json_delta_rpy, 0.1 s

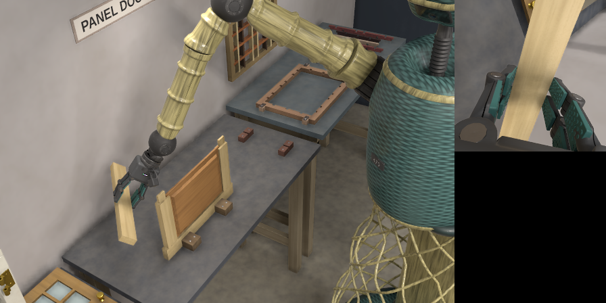R 880 -372 243, 64 -3 -77, 76 -13 64, 49. Base. Camera 965 976 1397, -25 -75 -61, -93 36 -7

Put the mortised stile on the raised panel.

{"arm": {"position": {"x": -10.7, "y": -5.7, "z": 15.4}, "rotation": {"roll": 0.3, "pitch": -4.0, "yaw": -1.2}, "grip": 0.35}}
